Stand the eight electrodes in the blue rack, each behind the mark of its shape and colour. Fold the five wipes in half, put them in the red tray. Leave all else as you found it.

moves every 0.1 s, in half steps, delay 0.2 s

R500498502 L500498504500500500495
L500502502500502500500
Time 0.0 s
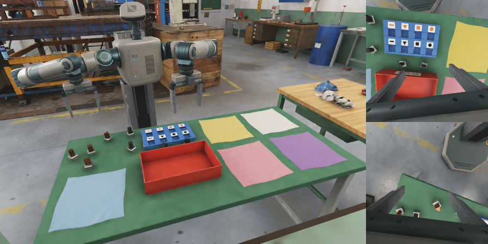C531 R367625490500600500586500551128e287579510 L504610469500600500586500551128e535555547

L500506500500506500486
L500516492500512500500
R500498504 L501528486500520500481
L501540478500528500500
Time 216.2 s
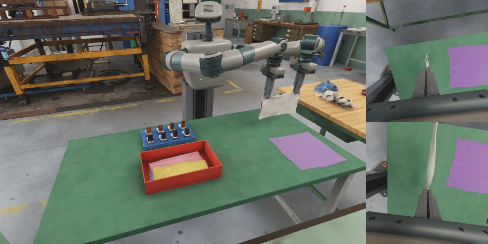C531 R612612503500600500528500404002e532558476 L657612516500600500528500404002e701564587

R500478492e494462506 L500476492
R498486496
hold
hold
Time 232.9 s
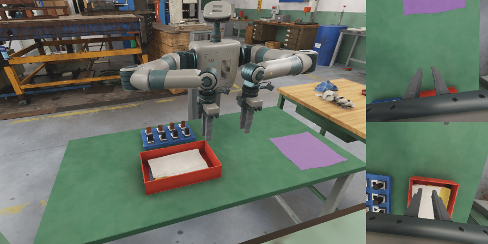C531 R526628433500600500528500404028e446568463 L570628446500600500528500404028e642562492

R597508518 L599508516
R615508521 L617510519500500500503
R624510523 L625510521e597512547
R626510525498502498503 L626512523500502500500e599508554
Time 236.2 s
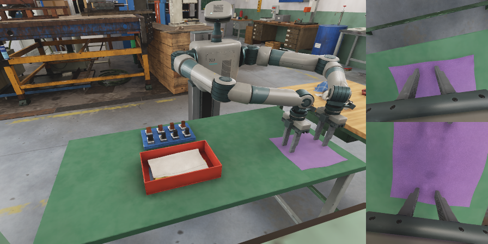C531 R629659452500600500524500403045e545584466 L675659463500600500524500403044e703580543

R494498500 L494496500
R492498500 L492496498
hold
R494498500
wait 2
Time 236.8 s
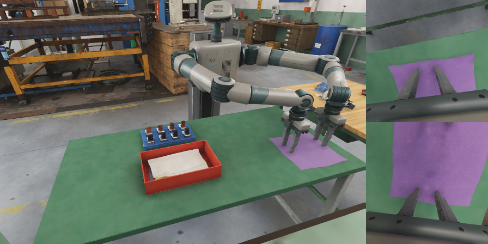C531 R629659452500600500524500403045e544584465 L674659463500600500524500403044e703580543

L498498502
R496506498 L498506502
R494514496 L498514500
R494516496 L498516500
R496514498 L498514500
R496510500 L498510500
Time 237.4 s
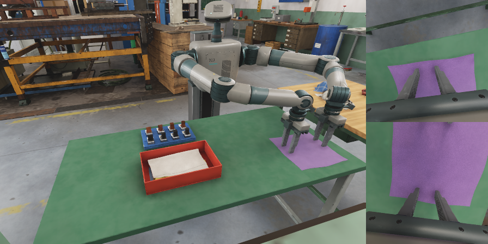C531 R628660451500600500524500403045e544584465 L674660463500600500524500403044e703581543

hold
R498508500 L498508500
R498506500 L498506502
hold
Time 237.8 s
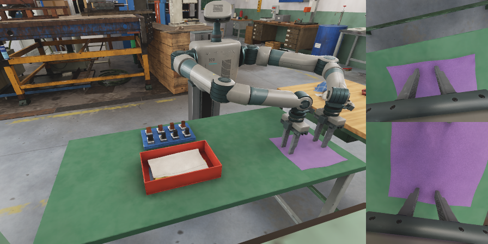C531 R628661451500600500524500403045e544585465 L674661463500600500524500403044e702582542

hold
hold
R496506500500500500490 L498504500500500500492
R496506500500500500490
hold
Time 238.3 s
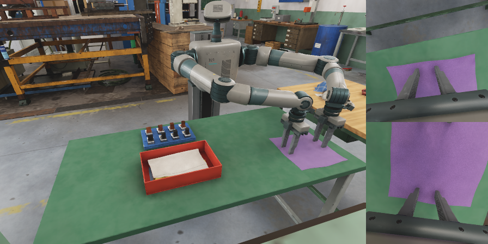C531 R628661451500600500524500403045e544585465 L674661463500600500524500403044e702582542

R496504500
R496504500500500500492 L496504502500500500490
L498504502500500500490
hold
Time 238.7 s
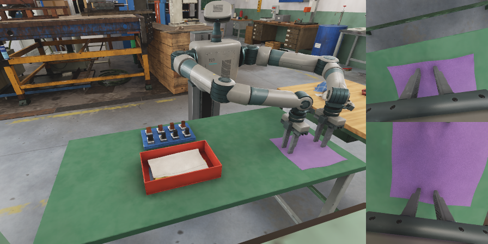C531 R628661451500600500524500403037e544585465 L674661463500600500524500403029e702582542

hold
R496506502500500500490 L498504502500500500493
R496506502500500500490
R498504502500500500492 L498504502500500500490
L498506502500500500490
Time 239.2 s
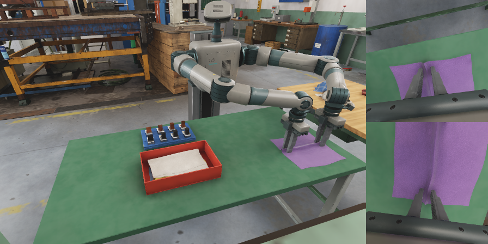C531 R628661451500600500524500403021e544585465 L674661463500600500524500403023e702582542

R498506502500500500493 L498506502500500500494
L498504502
hold
hold
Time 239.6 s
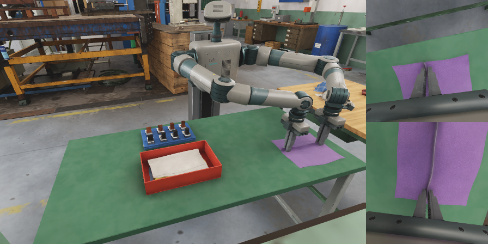C531 R628661451500600500524500403006e544585465 L674661463501600500524499403007e702582542

L498506502
hold
R496504502
L498504502
R496506502
R498506502500498500495
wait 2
L498506502
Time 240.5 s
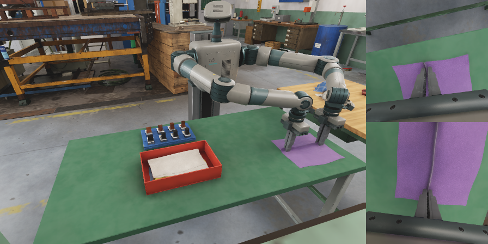C531 R628661451500600500524500403002e544585465 L674661463500600500524499403007e702582542

R496504502
hold
hold
R498506500 L498504502
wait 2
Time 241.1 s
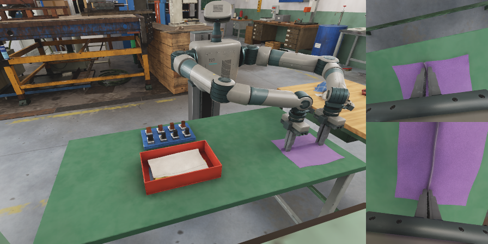C531 R628661451500600500525500403002e544585465 L674661463500600500524499403007e702582542

hold
L498506502
hold
R496504502
hold
R496506502 L498504502
hold
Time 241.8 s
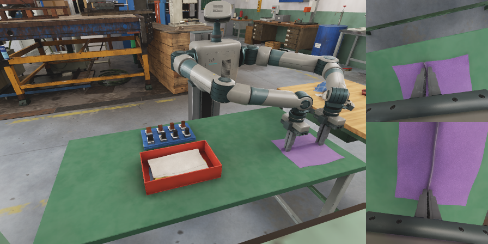C531 R628661451500600500525500403002e544585465 L674661463501600499524499403007e702582542

hold
L498506502
hold
L498504502
R498504502
hold
R498506502 L498506502
hold
hold
L498504502
hold
hold
L498506502
R496504502
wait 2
R498506502 L498504502
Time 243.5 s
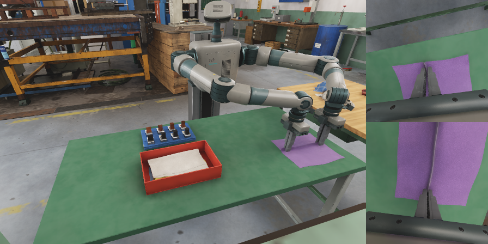C531 R628661451500600500525500403002e544585465 L674661463501600499524499403007e702582542

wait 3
L498506502
hold
R496504502
hold
R496506502
L498504502
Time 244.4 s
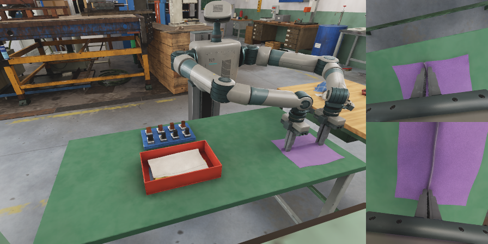C531 R628661451500600500525500403002e544585465 L674661463501600499524499403007e702582542

hold
hold
hold
L498506502
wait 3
R498504502
R498502500 L498502502
R498498500 L498498502
R496492502 L498492502
R496482502 L498482502500500500495
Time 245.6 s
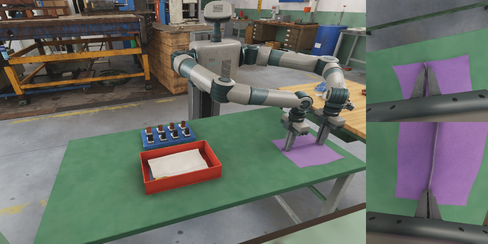C531 R628661451500600500525500403002e544585465 L674661463501600500524499403006e702582542

R496468502 L498468504
R496456502 L496456504
R496448504 L496446504
R498442504 L496440504
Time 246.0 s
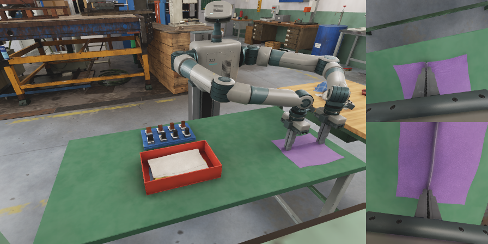C531 R628658451500600500525500403002e544583465 L674659463500600500524500403002e703581543

R498434504 L498434502
R498428502 L498428502
R496426504 L496424504
R496426504 L496424506502500500500e498464498
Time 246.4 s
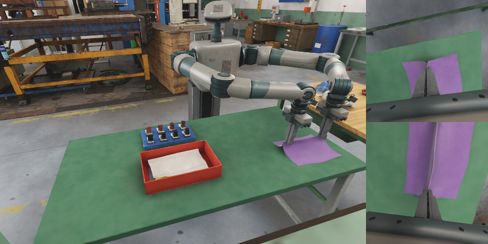C531 R628648451500600500525500403002e543577464 L674648463500600499524499403002e703576543

R496426506 L496422506
R496424506 L496424508
R496424508 L495424510500498500500
R495424510500498500500 L495424512500496500500
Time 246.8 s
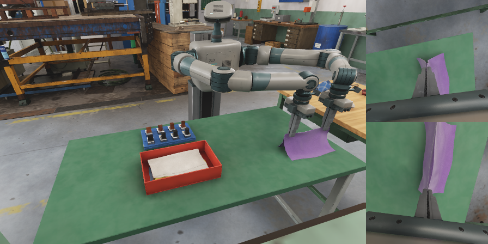C531 R628638452500600500525500403002e543572464 L674638464500600500524500403002e703572544

R495426512 L493424514
R495426512500496500500 L493426516500496500500
R495426512 L491426519
R495426512502496500500 L493426518500496500500
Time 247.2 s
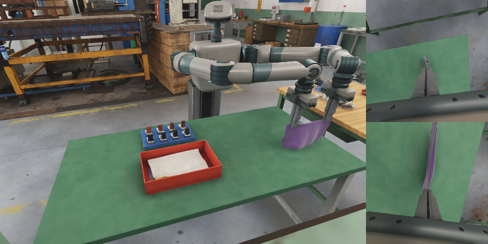C531 R628626453500600500526500403002e543565465 L674626465500600500526500403002e703567545

R495430514 L493430518e498468504
R495434512500496500500 L493434516502496500500e496470500
R495444510 L493444514e496472500
R494454508 L495452512
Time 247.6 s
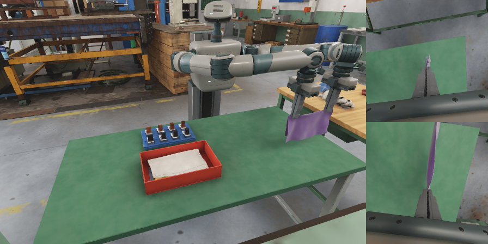C531 R627615455500600500527500404002e543559466 L673615468500600500528500404002e704563546

R494466506500498500500 L496466508500498500500
R496476504 L496476506
L496486504
hold
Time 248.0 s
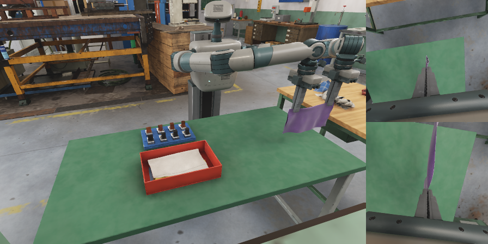C531 R627608456500600500529500404002e543554467 L672608469500600500529500404002e703558547

hold
hold
hold
hold
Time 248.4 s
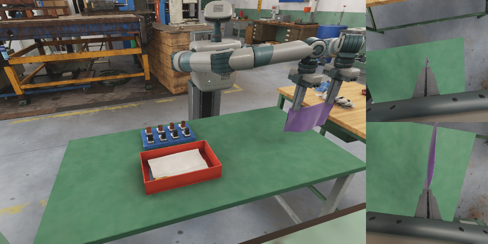C531 R627607456500600500529500404002e543553467 L672607470500600500529500404002e703558547

hold
hold
hold
hold
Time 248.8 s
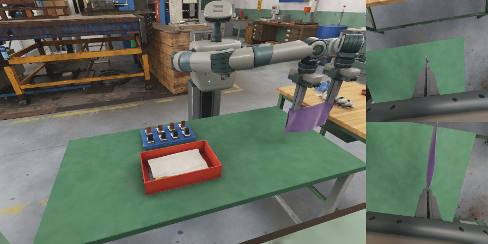C531 R627607456500600500529500404002e543553467 L672607470500600500529500404002e703558547

hold
hold
hold
hold
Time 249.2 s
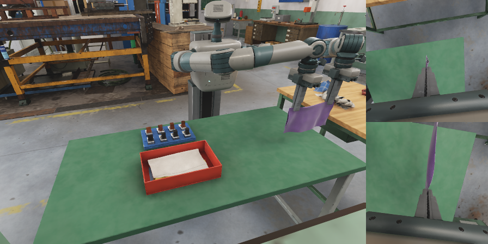C531 R627607456500600500529500404002e543553467 L672607470500600500529500404002e703558547

hold
hold
hold
hold
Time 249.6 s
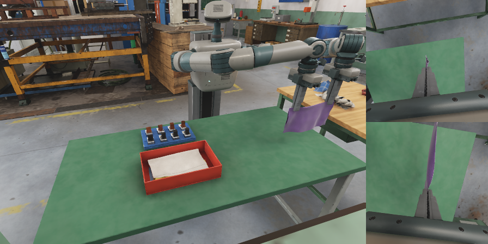C531 R627607456500600500529500404002e543553467 L672607470500600500529500404002e703558547

hold
hold
hold
B500498500
B499491500
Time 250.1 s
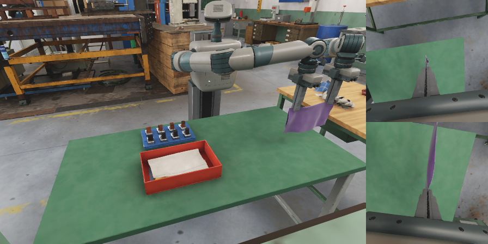C531 R627607456500600500529500404002e543553467 L672607470500600500529500404002e703558547

B496480500
B494466500
R488494503 B492454500
B490444501
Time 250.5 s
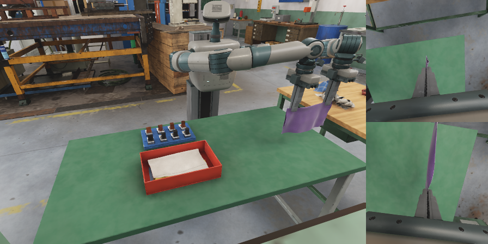C531 R623607455499600500529500404002e539553466 L668608469499600500529500404002e700558546

B489438501
B489436501
B489438501
B489442500
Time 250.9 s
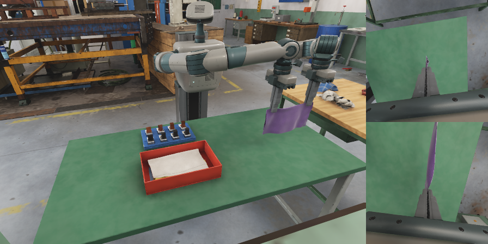C531 R597607453500600500529500404002e517553464 L643607467500600500529500404002e677558544

B491449500
B493459500
B495471500
B497484500
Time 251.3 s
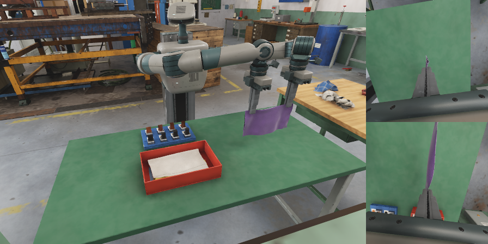C531 R574607450500600500529500404002e493553461 L620607464500600500529500404002e653558542

hold
hold
hold
hold
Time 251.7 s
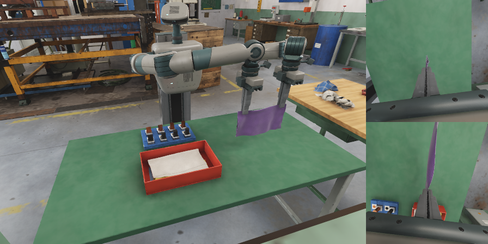C531 R568607449500600500529500404002e485553460 L614607463500600500529500404002e645558541

hold
hold
hold
hold
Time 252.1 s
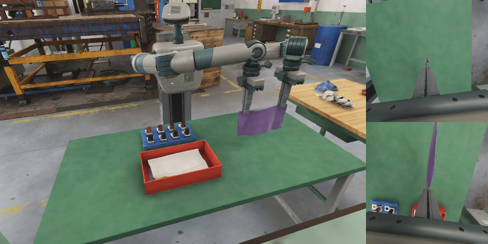C531 R569607450500600500529500404002e485553460 L614607463500600500529500404002e645558541

R498498502
hold
hold
hold
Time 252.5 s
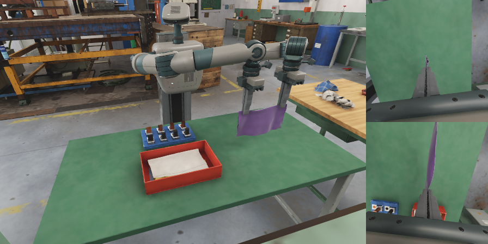C531 R569607450500600500529500404002e485553460 L614607463500600500529500404002e645558541

hold
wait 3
R492498500 L490496501
R484498499 L484496497
R470498494 L470496494
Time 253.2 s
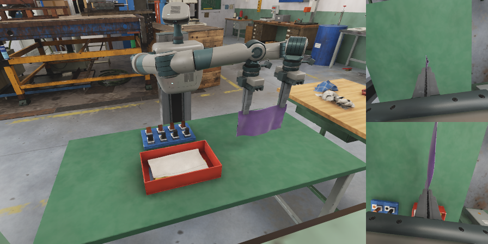C531 R569607450500600500529500404002e485553460 L614607463500600500529500404002e645558541

R453498489 L455498489
R435498484 L435498484
R419498479 L419498479
R404496475 L404498475
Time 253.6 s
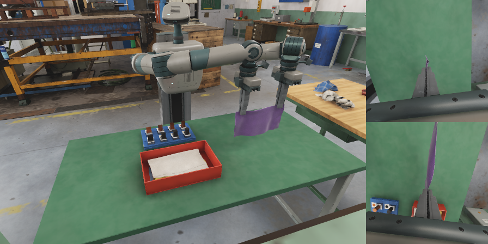C531 R564607448500600500529500404002e481553458 L610607462500600500529500404002e644557539

R394496472 L394498472e456488434
R388496472 L388496470
R386498470 L388496468
R386498470 L386496470
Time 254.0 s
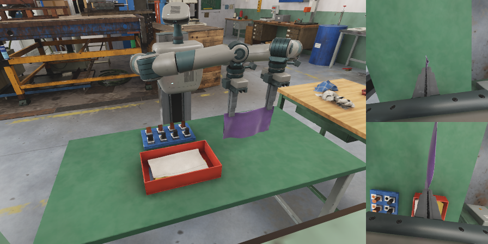C531 R550607444500600500529499404002e468553453 L595607458500600500529500404002e639557530

R386498470 L386498470
R388498470 L386498470e436490430
R386498470 L386498468e430486430
R386498470 L386496468
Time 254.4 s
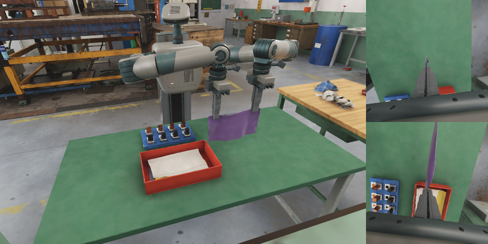C531 R533606439500600500529500404002e451554448 L578607453500600500529500404002e631554520

R386498470 L386496468
R388496470 L388496470
R388496470 L388498470
R388496470 L388498470
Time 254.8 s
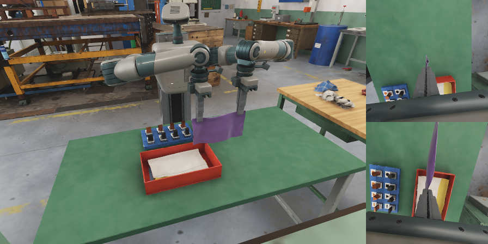C531 R515606433500600500529500404002e434556447 L560606447500600500529500404002e620552509

R388498470 L388498470500502500500
R388498470 L388498470e407492445
R388498470e409494521 L388498470
R390496472e409480527 L392498470
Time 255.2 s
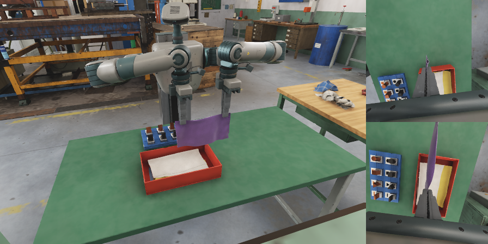C531 R497606428500600500529500404002e418557448 L543606442500600501529501404002e607551499

R396496474e416480529 L396498472
R404500475e429496524 L404500475
R415506477 L415506477
R433522482 L433520482
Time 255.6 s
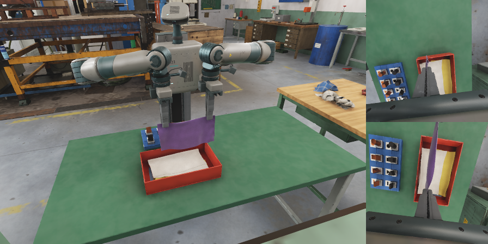C531 R480606423500600500529500404002e403555452 L526606437501600501529501404002e592550491

R451536489500502502500 L453536489
R474546495 L474546495
R490546499 L490548499
R498540502 L498542502
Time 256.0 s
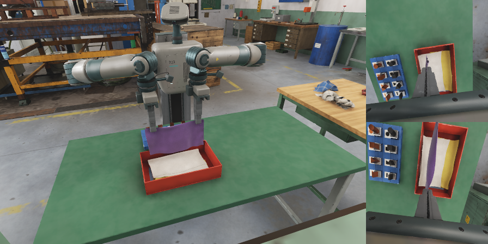C531 R469610420500600500529500404002e394557455 L515610433501600501529500404002e581551487

R500532504 L500534502
R500522504 L500524504
R500514502 L500514502
hold
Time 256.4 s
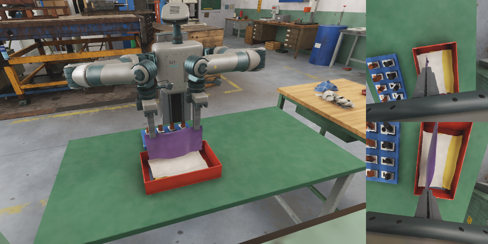C531 R469617420500600500529500404002e392561455 L514617433500600500529500404002e580556486

R502502502 L502502502
hold
hold
L502498504
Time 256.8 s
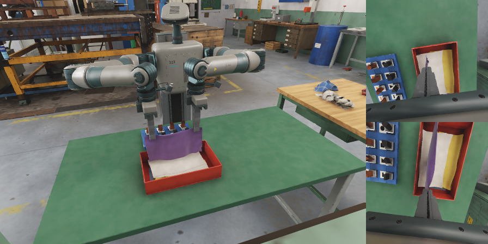C531 R468618420500600500528500404002e392562455 L514618433500600500529500404002e580557486

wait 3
R504498504 L504498506
R506498506 L506498506
hold
hold
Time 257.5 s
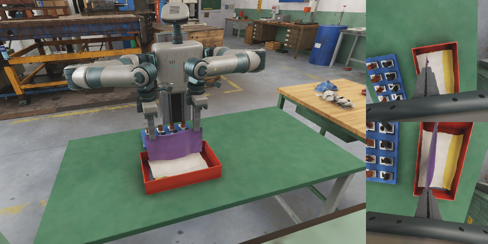C531 R469618420500600500528500404002e392562455 L514618433500600500529500404002e581557486

hold
hold
R500502502 L500502504
R500506502 L500508502
R502516500 L500518502
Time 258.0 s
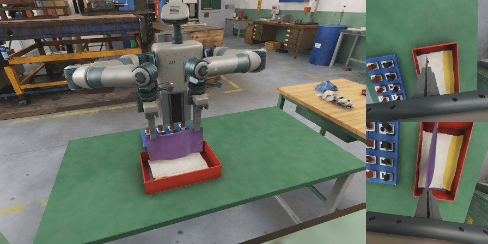C531 R469618420500600500528500404002e392562455 L515618433500600500529500404002e581557486

R502524500 L500526500
R502534498 L502534498
R504540494 L504540494e498522496
R503544490 L505544490
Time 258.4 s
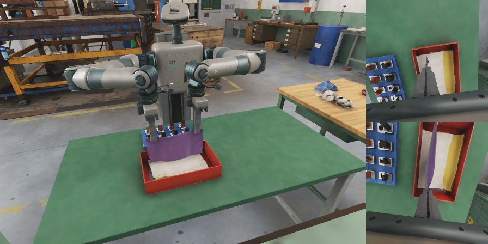C531 R469621420500600500528500404002e392563454 L514622433500600501529500404002e581558486

R505544486 L505544486
R507542482 L507542482
R509540477 L509540477
R510538473498498498500 L510536473
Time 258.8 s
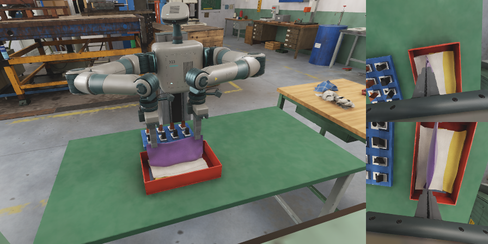C531 R470628418500600500528500404002e393567454 L515629431500600501528501404002e581562485

R510536471 L512536471498500500500
R510534469 L512534469
R510532467498500500500 L510532467
R512530467 L510532467
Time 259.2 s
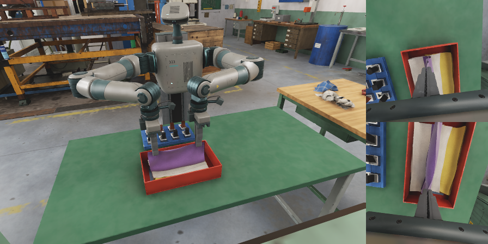C531 R471635413500600500529500404002e395570453 L516635427500600501529501404002e580566484

R512532467 L512532467
R512530467 L512530467
R512530465 L512530467
R512528463 L512528465
